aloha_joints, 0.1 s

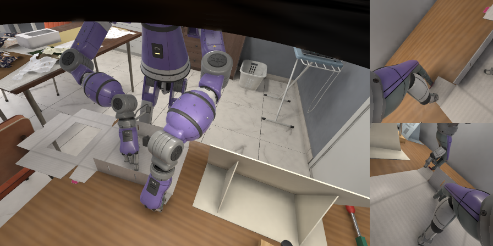R joints 63 19 -80 89 20 -58 60, 466 59 11, -4 9 -100, 93 35 -1, 74, tips 15 -14 122, 15 107 123, 6 43 75, -10 40 66. L joints 88 22 -93 45 78 -54 5, 604 196 35, -31 21 -93, -88 31 36, 14, tips 15 -26 125, 15 -67 125, 6 -44 74, -10 -40 66. Torso joints 492. Base. Camera 874 281 607, -75 -10 -66, -21 97 10
[1.528, 0.391, -1.625, 0.777, 1.355, -0.937, 0.080, 0.15, 0.015, -0.026, 0.125, 0.015, -0.067, 0.125, 0.006, -0.044, 0.074, -0.010, -0.040, 0.066, 1.102, 0.329, -1.398, 1.562, 0.355, -1.004, 1.045, 0.77, 0.015, -0.014, 0.122, 0.015, 0.107, 0.123, 0.006, 0.043, 0.075, -0.010, 0.040, 0.066, 0.492, 0.000, 0.000, 0.000]

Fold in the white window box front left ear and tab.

[1.549, 0.590, -1.677, 1.160, 1.211, -0.881, 0.328, 0.15, 0.015, -0.025, 0.125, 0.015, -0.067, 0.125, 0.006, -0.044, 0.074, -0.010, -0.040, 0.066, 1.077, 0.327, -1.406, 1.533, 0.317, -0.970, 1.061, 0.61, 0.018, -0.007, 0.123, 0.016, 0.113, 0.120, 0.006, 0.043, 0.075, -0.010, 0.040, 0.066, 0.491, 0.000, 0.000, 0.000]
